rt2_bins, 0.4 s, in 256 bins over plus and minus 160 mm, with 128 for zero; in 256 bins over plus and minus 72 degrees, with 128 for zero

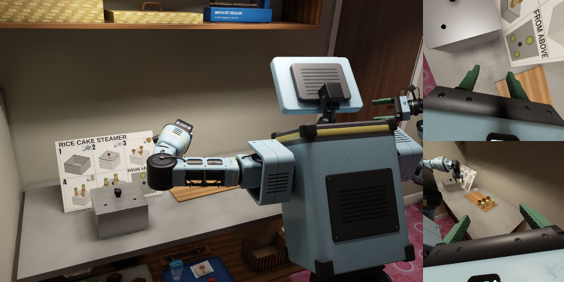R 278 -347 1236, 59 77 -25, 80 -50 34, 110. L 426 533 967, 12 35 -93, 94 -35 -1, 59. Base. Camera -856 716 1642, 89 -27 -38, -28 -96 4

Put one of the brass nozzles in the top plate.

0 128 128 128 128 128 128 0 149 64 118 119 132 101 118 128 128 128
